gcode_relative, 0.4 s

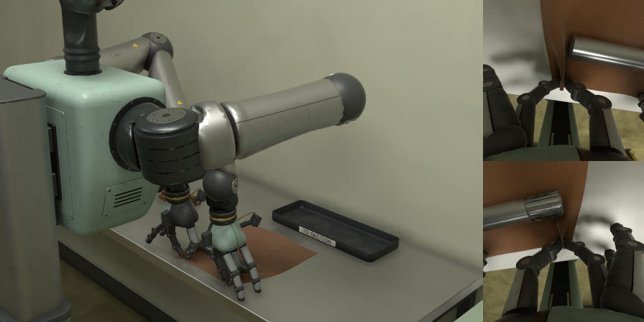R 333 -91 19, 9 -1 -100, -10 -100 0, 0, tips 0 -10 145, 23 78 145, 0 7 147, -23 78 145. L 335 68 18, 11 0 -99, 12 -99 1, 5, tips 0 10 145, 23 -102 130, 0 -12 147, -23 -102 129. Base. Camera -534 -1041 759, 65 68 -34, 73 -69 1

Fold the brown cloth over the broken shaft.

T1 G91 G1 X0.0 Y0.0 Z0.0 A0.0 B0.0 C0.0 S0.1
T2 G91 G1 X0.0 Y0.0 Z0.0 A0.0 B0.0 C0.0 S0.0
T2 M100 (thumb) 0.0 -4.7 0.2
T2 M100 (middle) 0.0 6.7 0.4
